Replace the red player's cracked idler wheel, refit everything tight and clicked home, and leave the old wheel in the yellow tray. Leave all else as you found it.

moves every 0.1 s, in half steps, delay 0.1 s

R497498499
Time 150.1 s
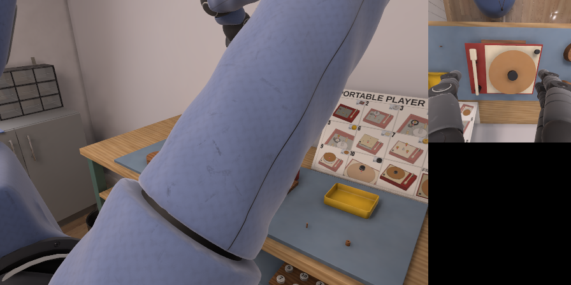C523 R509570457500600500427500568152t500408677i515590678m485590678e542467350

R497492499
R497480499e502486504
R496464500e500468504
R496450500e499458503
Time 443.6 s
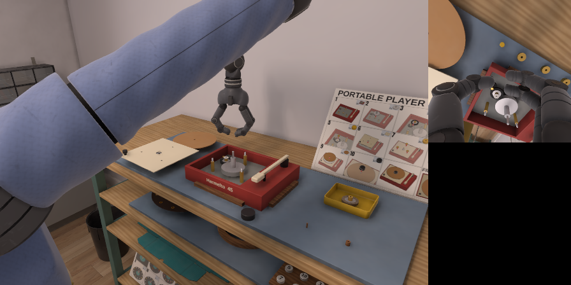C523 R509600511499600499593500465019t500479659i515520660m485520660e524486403

R514566558502554497500e480550559
R509572533502532497500
R504562512
R499538502
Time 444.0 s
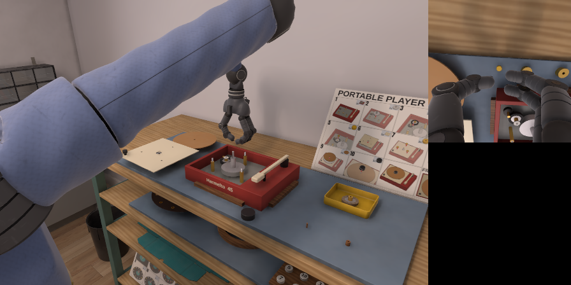C523 R513613522499600499575500434019t500479659i515520660m485520660e519496416

R496516499
R496500499501500498500
hold
hold
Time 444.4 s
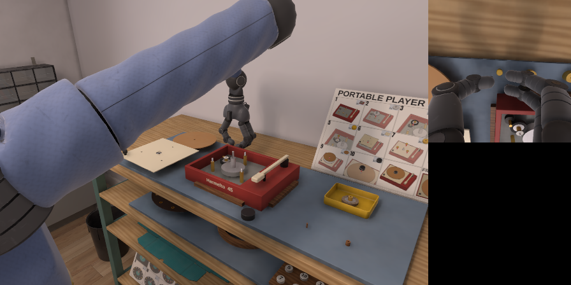C523 R512617523500600500575500434019t500479659i515520660m485520660e520499417

R497500501
R497504501
R497506501
R497506501
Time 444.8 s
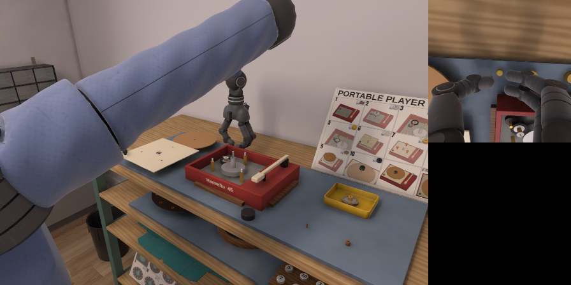C523 R512618523500600500575500434019t500479659i515520660m485520660e520499417

R497506501
R497506501
R497506501
R497506501
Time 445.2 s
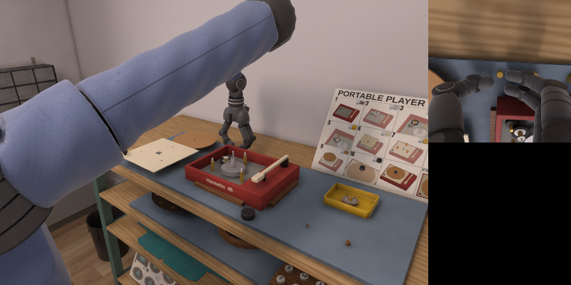C523 R512620523500600500575500434019t500479659i515520660m485520660e520500417

R497506501
R498506499
R498506499
R496506499
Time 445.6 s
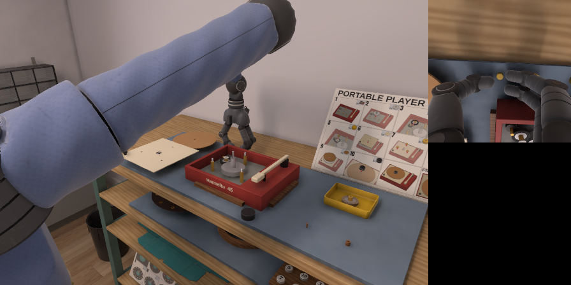C523 R513622523500600500575500434019t500479659i515520660m485520660e520501417

R496508499
R497508501
R497498501
hold
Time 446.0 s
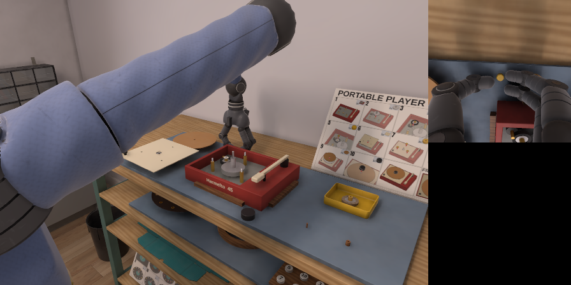C523 R512623523500600500575500434019t500479659i515520660m485520660e520502418

R498498499
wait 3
Rt500501500i500499500m500499500
R497498498t500505500i500495500m500495500
hold
R497498498i500495500m500495500
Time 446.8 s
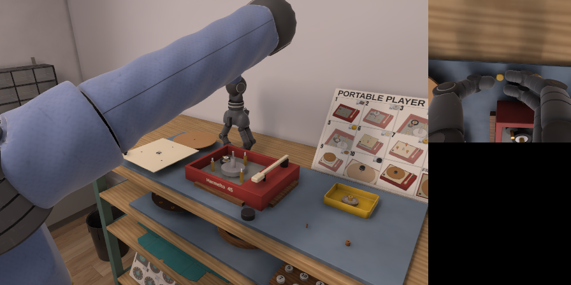C523 R512623523500600500575500434014t500481659i515518660m485517660e521502418

Rt500504500i500495500m500495500
Ri500495500m500495500
Rt500504500i500495500m500495500
Rt500498500i500501500m500495500
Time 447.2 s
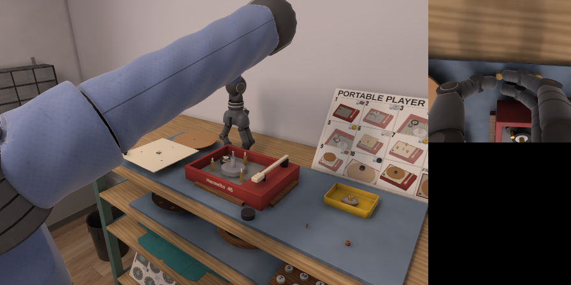C523 R512623523500600500575500434006t500485659i515513660m485512660e521502417

Rt500501499i500499499m500500499
Rt500502498i500497498m500500499
Ri500497499
hold
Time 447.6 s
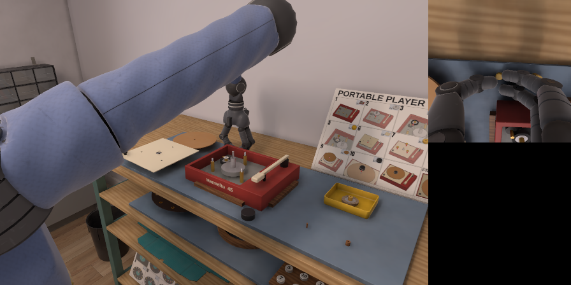C523 R512623523500600500575500434005t500484659i515513660m485510659e521502417

R498492499t500503499m500499500
R498486499
R497472501
R497458498500498500500
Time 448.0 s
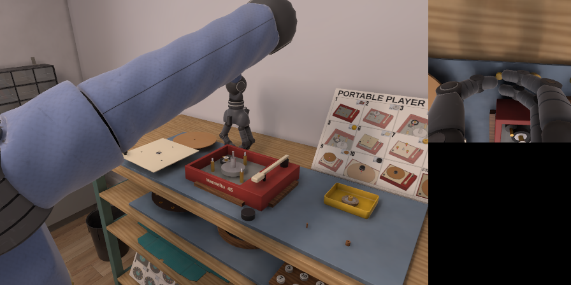C523 R512621523500600500575500434004t500485659i515513660m485509659e521502417

R494436491500494500500
R492420483500486500500
R487414462500466500500
R481420442500448500500
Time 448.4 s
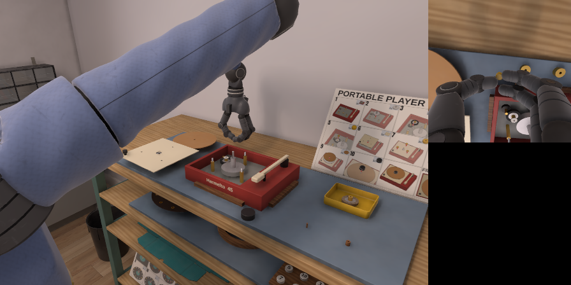C523 R511607520500600500581500441004t500485659i515513660m485509659e520494414

R478444422500432500500
R473470412499422502500
R472492406499416502500
R472506409499418502500e518466437
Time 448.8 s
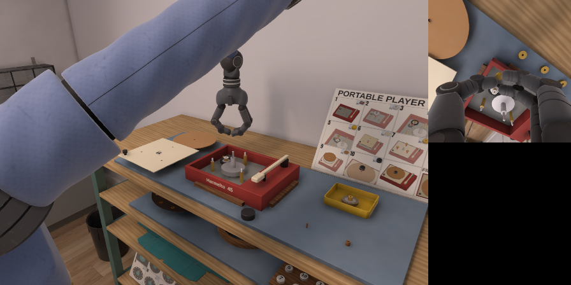C523 R507597503500600501599500489004t500485659i515513660m485509659e523480399

R475526418497428501500
R479540435497442501500
R485546461499466502500
R494540484499486502500
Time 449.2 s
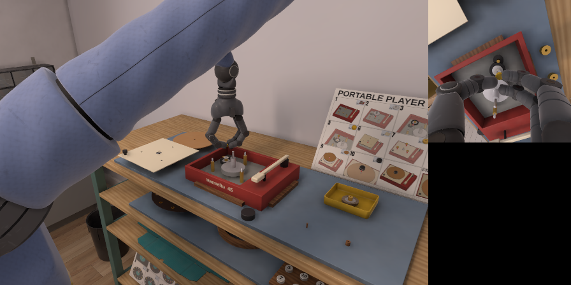C523 R503604487500600500593500537004t500485659i515513660m485509659e527475388

R497524493499496502500
R497506498500498500500
hold
hold
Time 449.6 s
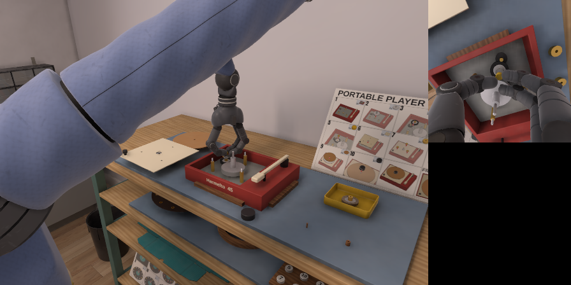C523 R503609486500600500591500541004t500485659i515513660m485509659e529478387

hold
R498502503
R498504503
R497504501
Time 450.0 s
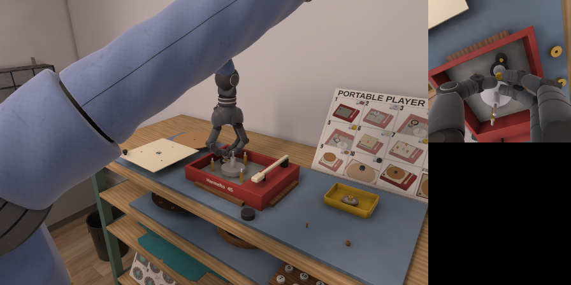C523 R503609486500600500591500541004t500485659i515513660m485509659e529478388

R498504499
R498506499
R497506501
R496504499
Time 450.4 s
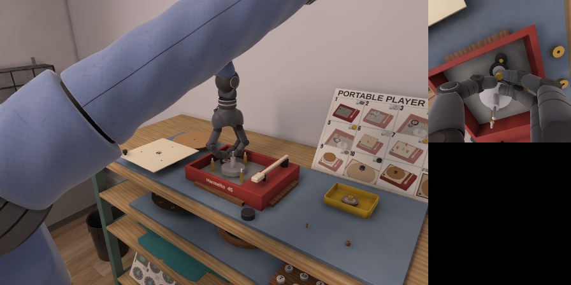C523 R503611486500600500591500541004t500485659i515513660m485509659e529479388

R496504499
R497502501
hold
hold
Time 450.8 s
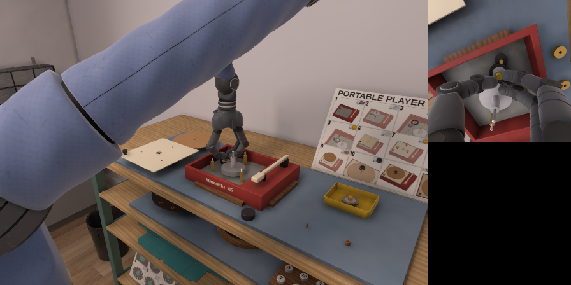C523 R503612486500600500591500541004t500485659i515513660m485509659e530480389

Rt500501499i500498499
Ri500499500
Rt500499500i500501500m500501500
Rt500498500i500502500m500503500
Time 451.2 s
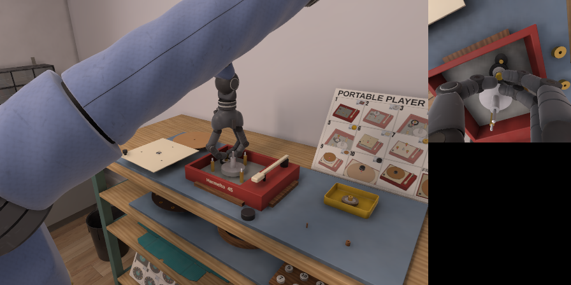C523 R503612486500600500591500541004t500485659i515513661m485509659e530480389

Rt500496500i500504500m500504500
Rt500495500i500505500m500505500
Rt500497500m500507501
Ri500502500
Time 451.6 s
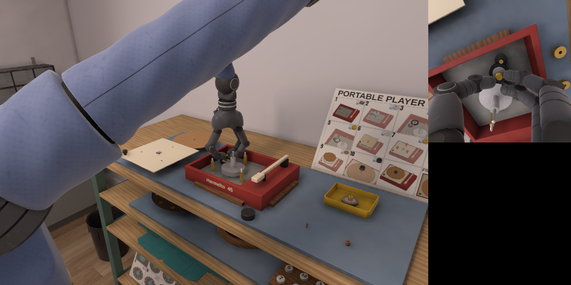C523 R503612486500600500591500541012t500481659i515517661m485513659e530480389

hold
hold
R497494501
R497484501
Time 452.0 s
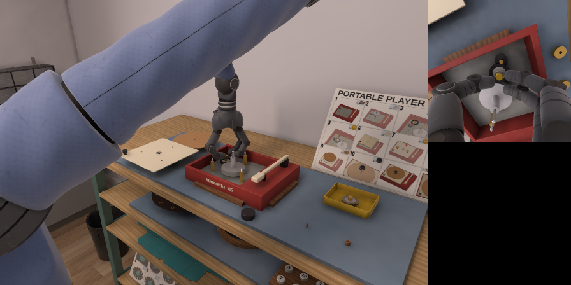C523 R503612486500600500591500541016t500480659i515518661m485518660e530480389

R497474501
R501478506
R505490511
R507498514
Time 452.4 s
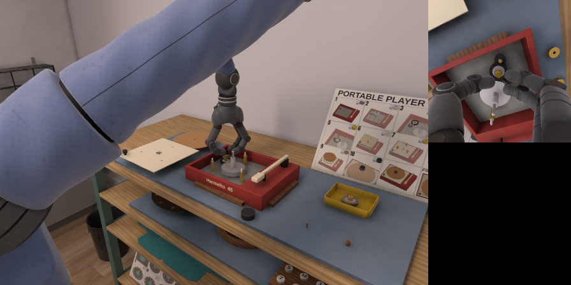C523 R503608487500600500591500541016t500480659i515518661m485518660e529478388

R505500513
R502498508
R499498502
hold
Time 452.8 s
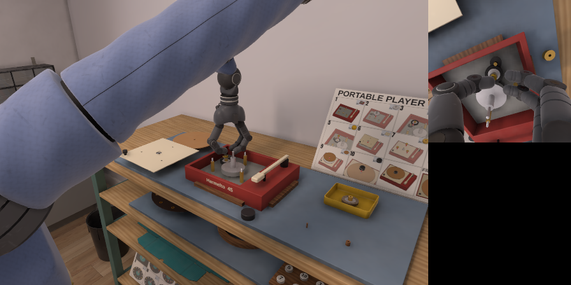C523 R505609489500600500591500541016t500480659i515518661m485518660e528479390

hold
R497502501
R497506501
R498506499
R498506499
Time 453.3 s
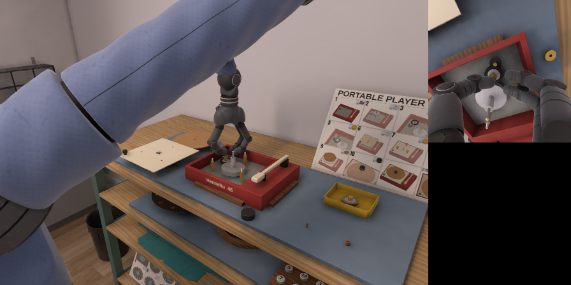C523 R505610489500600500591500541016t500480659i515518661m485518660e528479390

R496506499
R496506499
R497508501t500500501
R499508502
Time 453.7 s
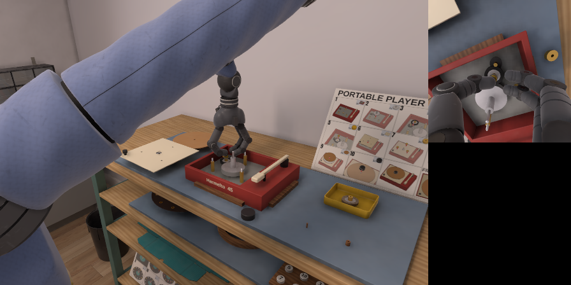C523 R504611489500600500591500541015t500481657i515518661m485518660e529480390

R500508500t500499502
hold
Rt500499503
hold
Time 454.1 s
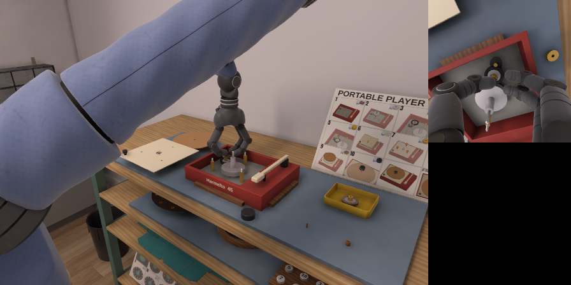C523 R504611489499600500591501541015t500481657i515518661m485518660e529480390

Rt500499504
R499510502
R499512502
R499514502t500499504
hold
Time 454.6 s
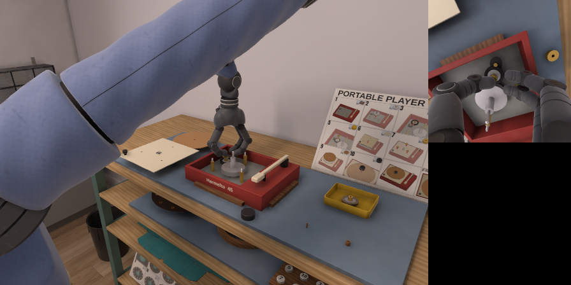C523 R504611489499600500591501541015t500481657i515518661m485518660e529480391

hold
R500504500t500491505i500506500m500506500
R500492500t500490505
R497482501t500489504
R494472498499502497500t500491503
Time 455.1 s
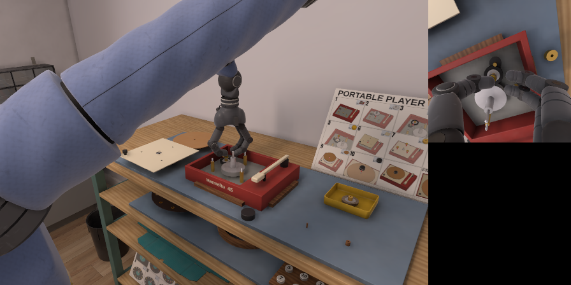C523 R505610489499600500591501541022t500478659i515522661m485521660e529480390

R488456499499510497500t500497500e488478497
R477448502500524500500t500503497i500500499e489478495
R461458505500548500500
R444474508500570500500t500504498
